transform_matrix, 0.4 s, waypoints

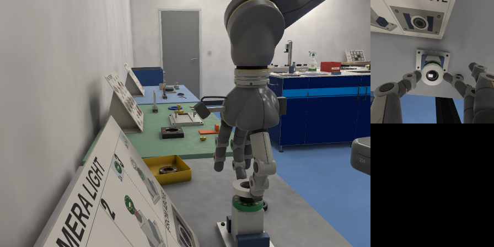R 586 92 137, 0 0 -100, -14 -99 0, 51, tips 0 -38 176, 30 95 176, 0 37 178, -30 94 176. Base. Camera 865 568 376, -30 -92 -23, -95 32 -2
matrix: 0.990 -0.144 0.002 0.586 -0.144 -0.990 0.002 0.092 0.002 -0.002 -1.000 0.137; gripper: 0.051; thumb: 0.000 -0.038 0.176; index: 0.030 0.095 0.176; middle: 0.000 0.037 0.178; ring: -0.030 0.094 0.176
base: 0.000 0.000 0.000

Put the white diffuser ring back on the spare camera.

matrix: 0.990 -0.144 0.002 0.586 -0.144 -0.990 0.002 0.092 0.002 -0.002 -1.000 0.120; gripper: 0.037; thumb: 0.000 -0.025 0.173; index: 0.030 0.094 0.176; middle: 0.000 0.017 0.173
